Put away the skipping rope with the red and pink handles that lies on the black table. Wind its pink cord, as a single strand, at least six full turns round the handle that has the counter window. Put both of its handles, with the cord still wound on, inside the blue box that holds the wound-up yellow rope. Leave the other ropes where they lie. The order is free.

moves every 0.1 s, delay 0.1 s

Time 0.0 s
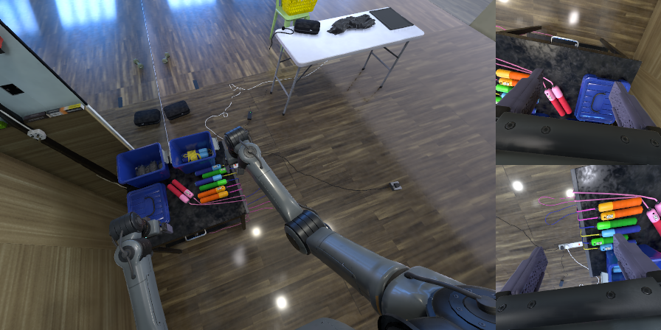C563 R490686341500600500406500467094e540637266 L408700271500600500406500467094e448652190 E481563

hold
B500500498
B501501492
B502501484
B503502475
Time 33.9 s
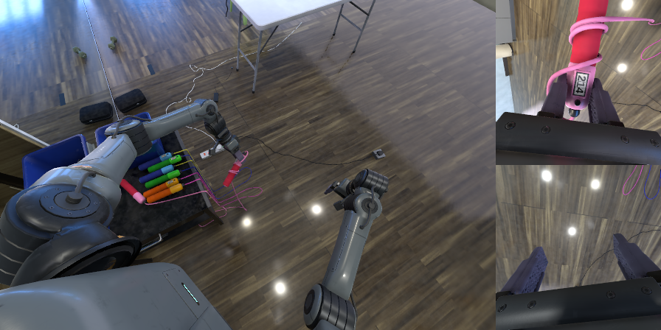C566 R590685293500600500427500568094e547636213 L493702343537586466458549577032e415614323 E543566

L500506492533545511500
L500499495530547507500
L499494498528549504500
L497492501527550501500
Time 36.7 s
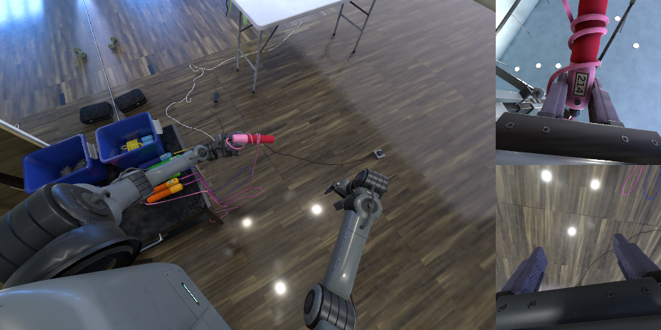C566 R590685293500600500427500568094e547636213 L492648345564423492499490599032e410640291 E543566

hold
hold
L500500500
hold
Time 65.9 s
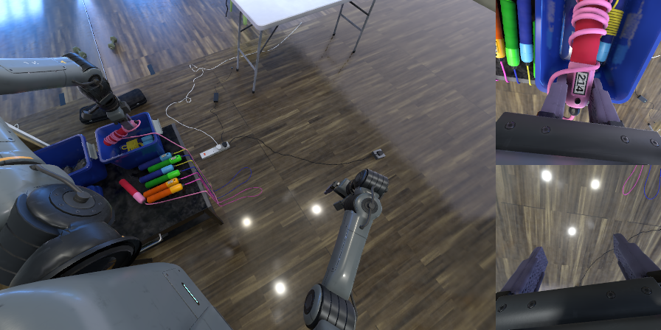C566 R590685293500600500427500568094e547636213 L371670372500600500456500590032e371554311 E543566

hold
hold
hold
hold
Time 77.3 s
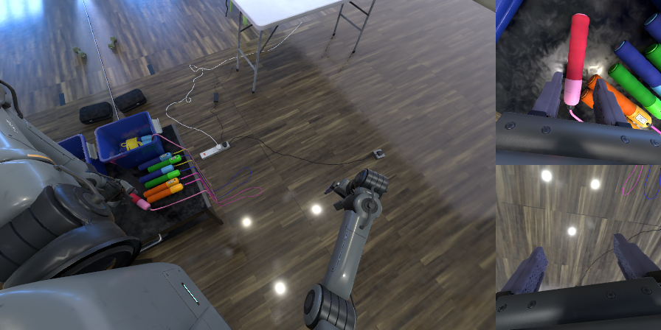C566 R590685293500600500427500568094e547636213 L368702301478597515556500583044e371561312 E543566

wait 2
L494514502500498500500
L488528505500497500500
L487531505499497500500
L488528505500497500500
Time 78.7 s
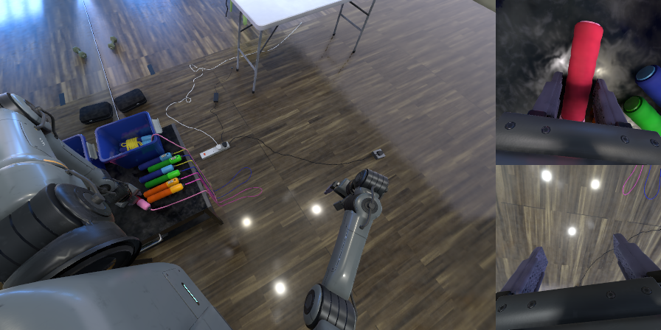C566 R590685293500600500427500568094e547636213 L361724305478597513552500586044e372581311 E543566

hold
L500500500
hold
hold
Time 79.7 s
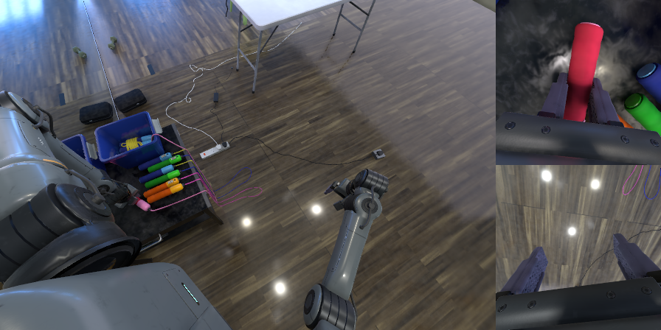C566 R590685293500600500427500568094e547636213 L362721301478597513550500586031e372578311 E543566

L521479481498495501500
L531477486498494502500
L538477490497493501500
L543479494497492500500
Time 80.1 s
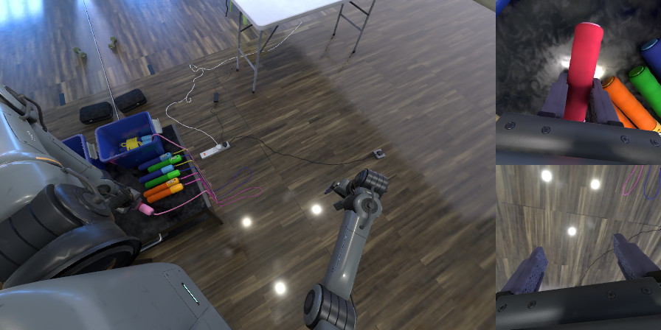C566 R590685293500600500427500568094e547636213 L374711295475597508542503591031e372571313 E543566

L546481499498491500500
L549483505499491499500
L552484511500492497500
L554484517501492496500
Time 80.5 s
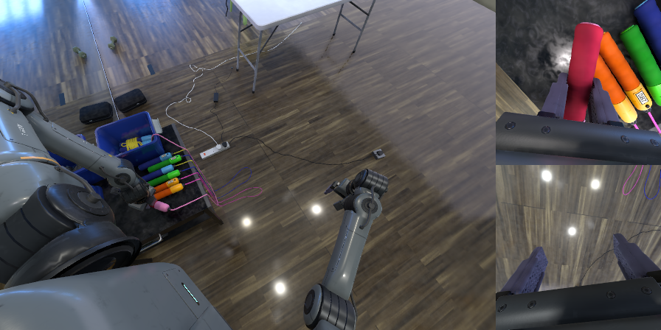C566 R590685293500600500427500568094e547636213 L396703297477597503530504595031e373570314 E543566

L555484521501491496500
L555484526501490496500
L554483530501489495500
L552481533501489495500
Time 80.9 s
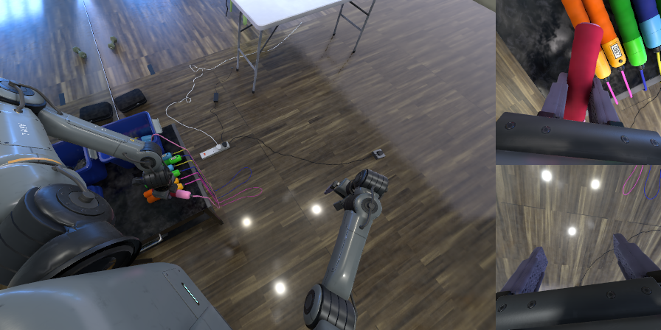C566 R590685293500600500427500568094e547636213 L420695308483599502515500599031e376576317 E543566

L549481536501489495500
L545481540501489495500
L539481543502488495500
L531481548502488495500
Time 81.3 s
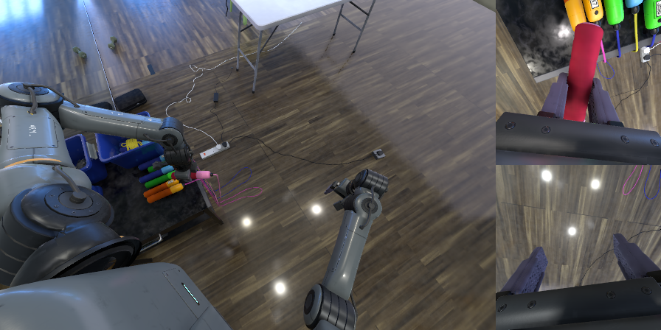C566 R590685293500600500427500568094e547636213 L440687325491600502498498600031e382582320 E543566

L523481552502488495500e511499508
L514482555503488495500
L504483556504488496500
L493484554504489497500
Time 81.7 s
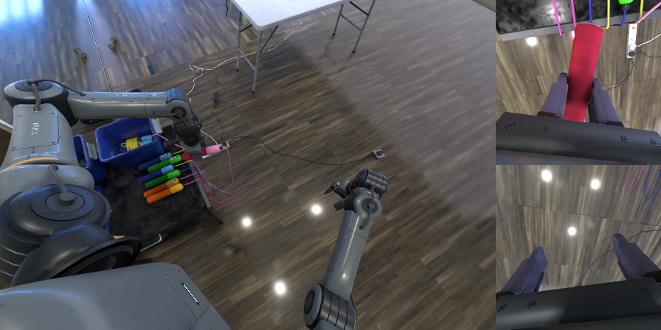C566 R590686293500600500427500568094e547636213 L446679349497600504479495598031e385581323 E543566

L484485553504490498500
L474487549503491499500
L465489541502492501500
L457490532501494502500
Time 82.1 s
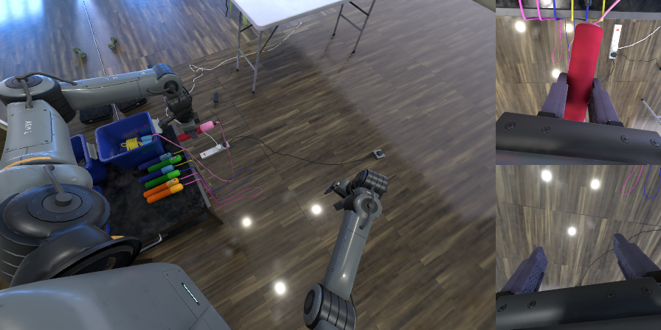C566 R590686293500600500427500568094e547636213 L436673370497600508466492594031e384578322 E543566

L450492524500495503500
L443495514498496505500
L439497504497497506500
L437498495495498506500
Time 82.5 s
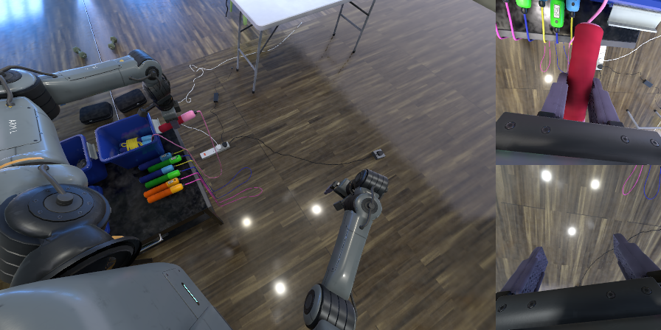C566 R590686293500600500427500568094e547636213 L412671376490599505461492591031e379572319 E543566

L435499489494499507500
L434500484494499506500
L433501480494499505500
L434502477495499505500
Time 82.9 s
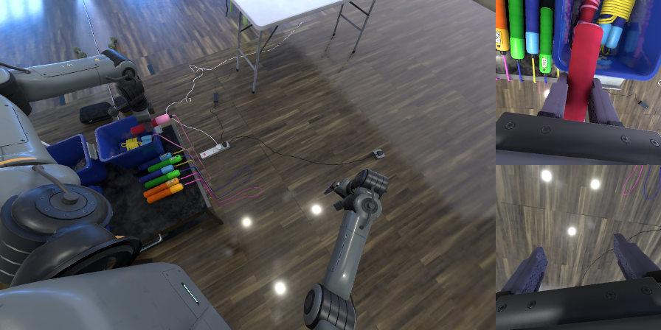C566 R590686293500600500427500568094e547636213 L383671370482598496460497591031e374564315 E543566

L436503477495499504500
L440507478496499503500e493489491
L447509481498500502500e494495493
L469506489499500501500
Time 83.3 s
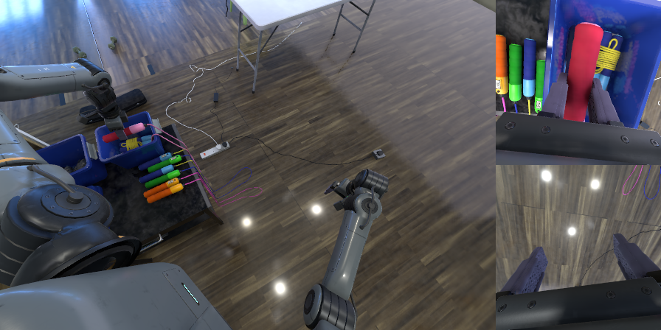C566 R590685293500600500427500568094e547636213 L356674360477597490459500591031e370559311 E543566

L490501497
hold
hold
hold
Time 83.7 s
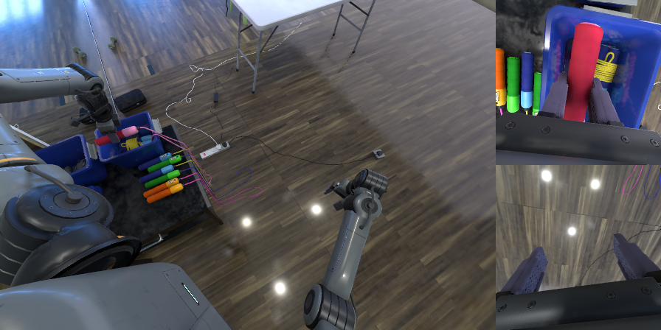C566 R590686293500600500427500568094e547636213 L354674360477597489459500591031e370558310 E543566

hold
hold
hold
L500500500
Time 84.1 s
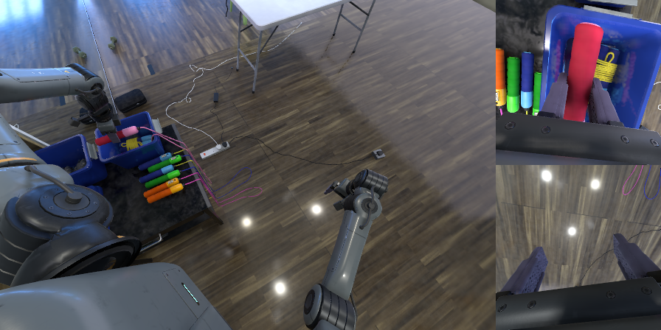C566 R590686293500600500427500568094e547636213 L354674360477597489459500591031e370558311 E543566

hold
hold
hold
hold
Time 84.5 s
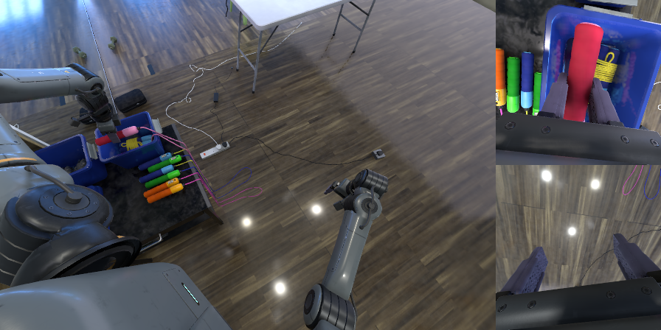C566 R590686293500600500427500568094e547636213 L354674360477597489459500591031e370558311 E543566

hold
hold
hold
hold
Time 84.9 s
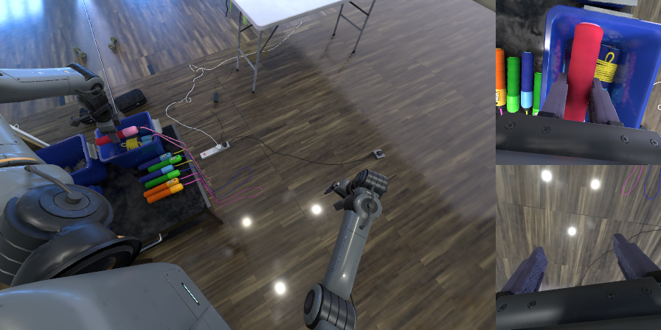C566 R590686293500600500427500568094e547636213 L354674360477597489459500591031e370558311 E543566

hold
hold
hold
hold
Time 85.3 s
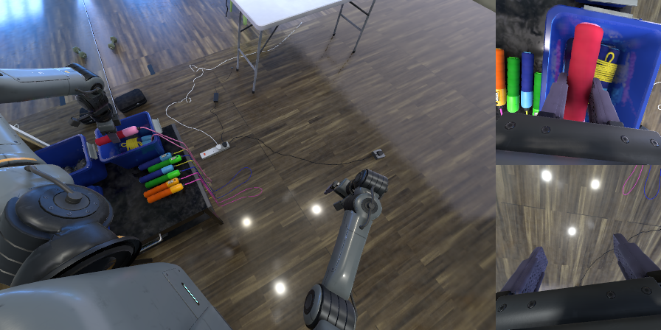C566 R590686293500600500427500568094e547636213 L354674360477597489459500591031e370558311 E543566

hold
hold
hold
hold
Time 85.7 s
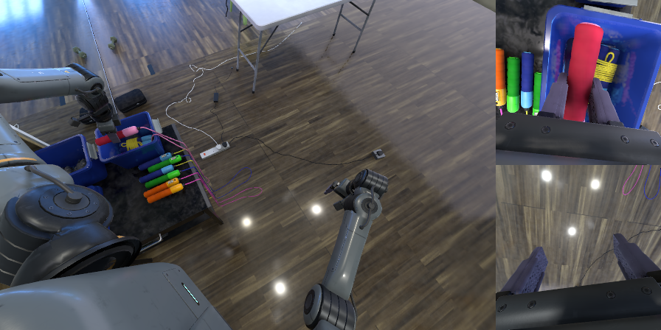C566 R590686293500600500427500568094e547636213 L354674360477597489459500591031e370558311 E543566

hold
hold
L499517501
L499534503
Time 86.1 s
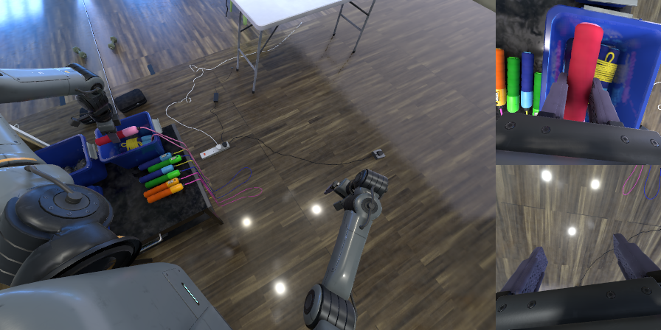C566 R590686293500600500427500568094e547636213 L353677360477597489459500591031e371560311 E543566

L500540503
L498538505500500501500
L496536508
L496533510
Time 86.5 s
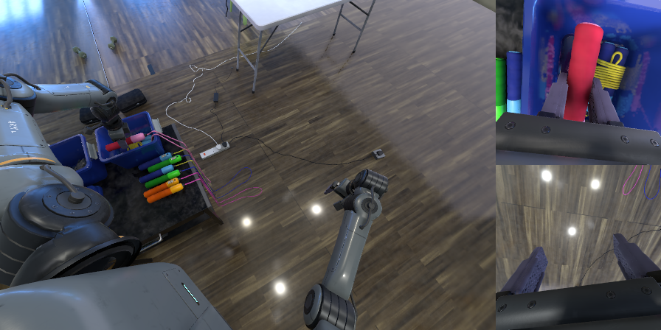C566 R590686293500600500427500568094e547636213 L353694362477597489459501591031e376575317 E543566

L496528510
L495525509
L496522507
L498519505
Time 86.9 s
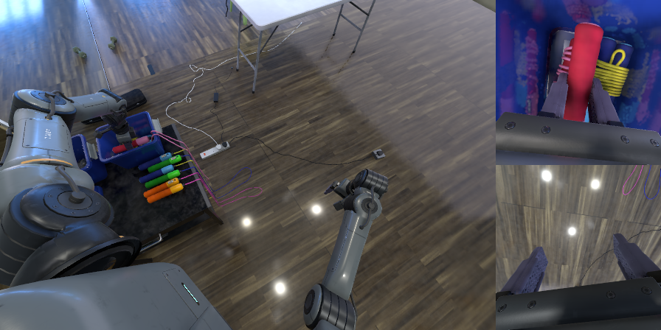C566 R590686293500600500427500568094e547636213 L351705366477597489459501591031e384589320 E543566

L499517503
L499515502
L499508501
L500502501
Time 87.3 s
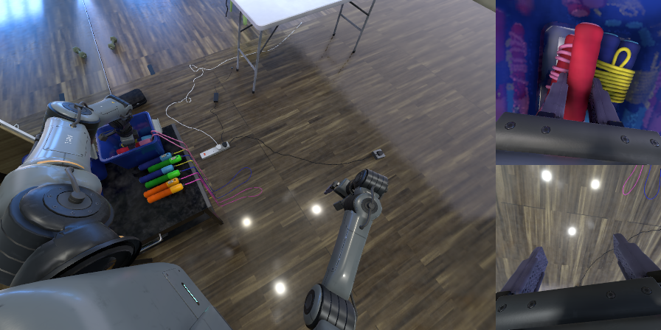C566 R590686293500600500427500568094e547636213 L351712367477597489459500591031e389597320 E543566

hold
hold
hold
hold
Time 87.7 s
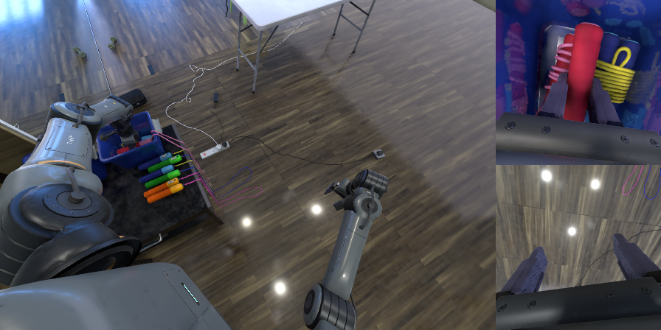C566 R590686293500600500427500568094e547636213 L351711367476597489459500591031e389597320 E543566

hold
hold
hold
hold
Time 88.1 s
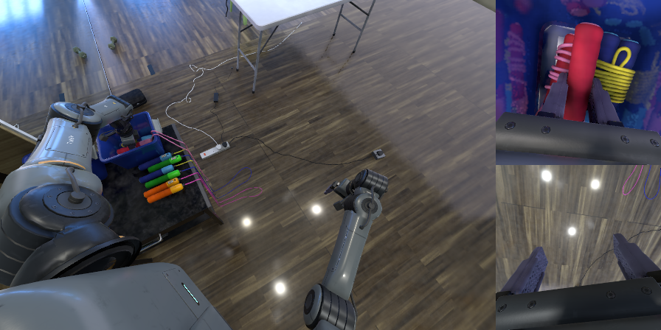C566 R590686293500600500427500568094e547636213 L351711367476597489459500591031e389597320 E543566

hold
hold
hold
hold
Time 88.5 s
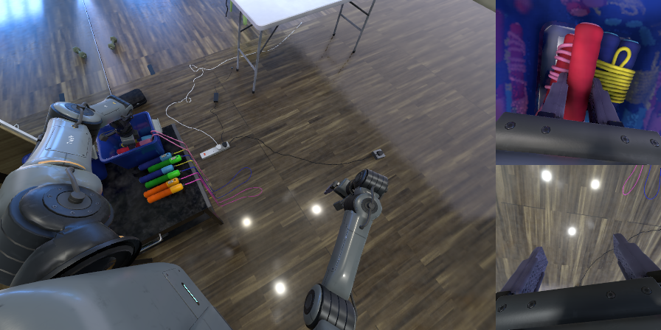C566 R590686293500600500427500568094e547636213 L351711367476597489459500591031e389597320 E543566

hold
L500500500500500500512
hold
hold
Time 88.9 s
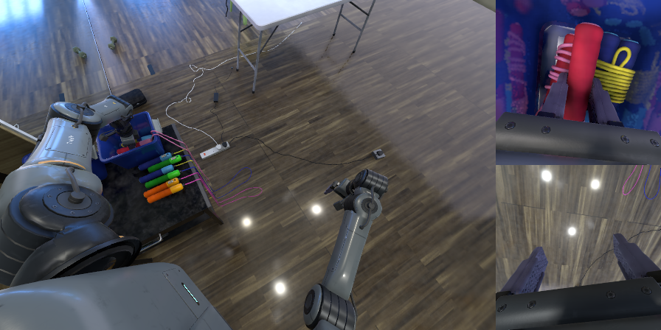C566 R590686293500600500427500568094e547636213 L351711367476597489459500591031e389597320 E543566

hold
hold
hold
L500496500
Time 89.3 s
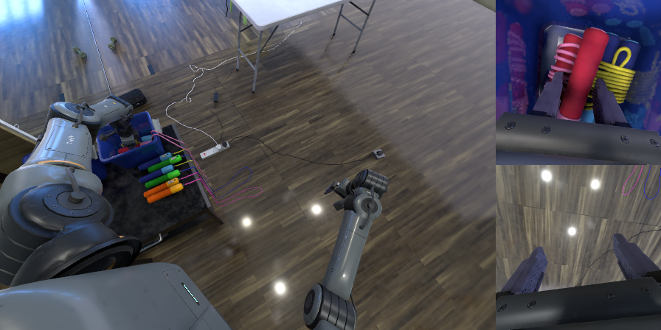C566 R590686293500600500427500568094e547636213 L351711367476597489459500591043e389597320 E543566

L500484500
L498472500
L497464500
L498460499
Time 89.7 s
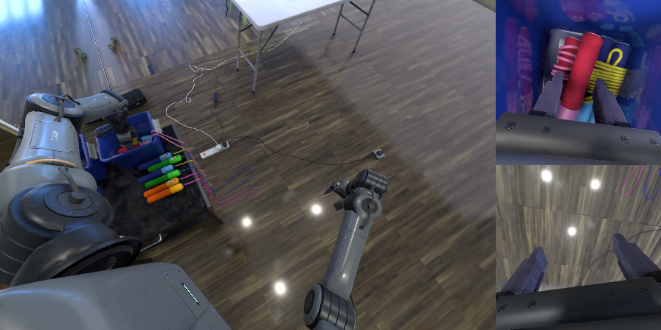C566 R590686293500600500427500568094e547636213 L350701367476596489459500591043e382585319 E543566

L498455498
L495453497
L492452496
L490453495
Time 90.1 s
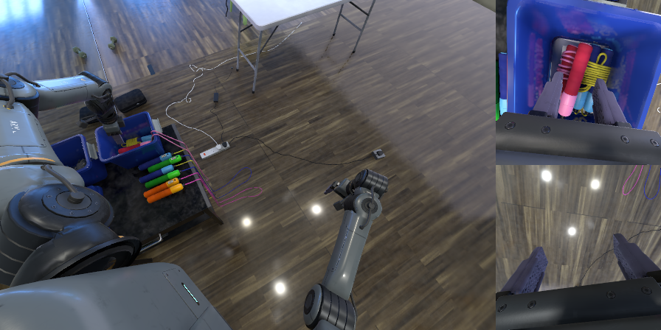C566 R590686293500600500427500568094e547636213 L348680366476596489459500591043e374568315 E543566

L488453495
L489461495
L494479497
hold
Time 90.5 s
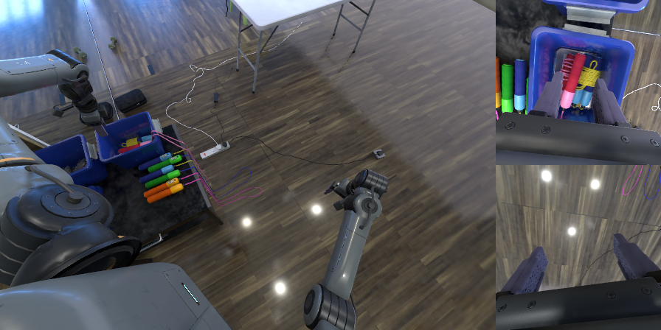C566 R590686293500600500427500568094e547636213 L344665364476597490459500591043e370557310 E543566

hold
hold
L499500500
hold
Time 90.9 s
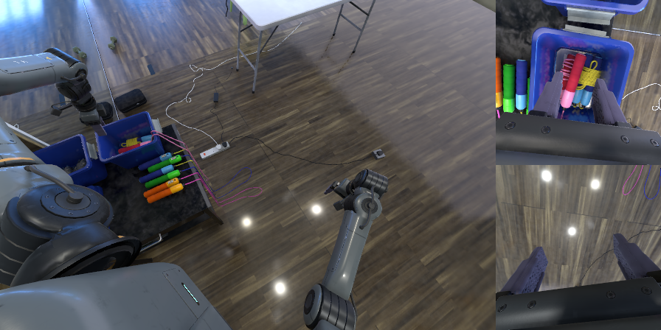C566 R590686293500600500427500568094e547636213 L344665364476597489459500591043e370557310 E543566

hold
hold
hold
hold
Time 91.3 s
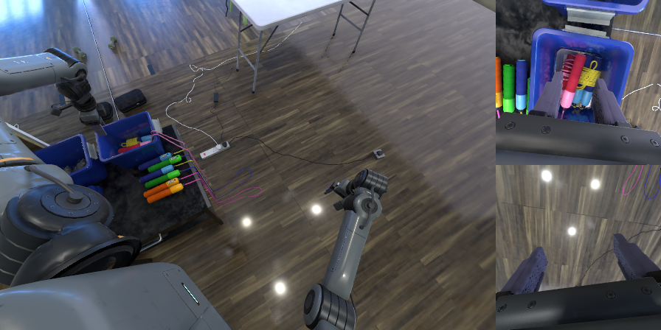C566 R590686293500600500427500568094e547636213 L344665364476597489459500591043e370557310 E543566

hold
hold
hold
hold
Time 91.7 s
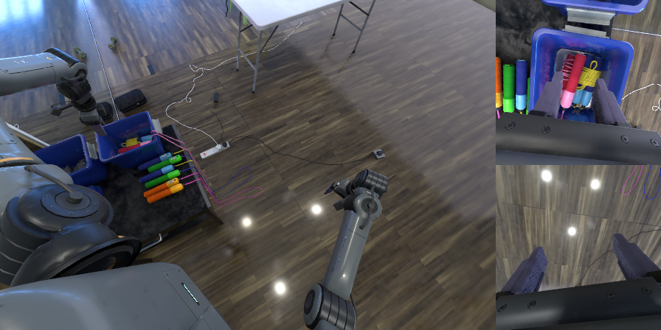C566 R590686293500600500427500568094e547636213 L344665364476597489459500591043e370557310 E543566

done
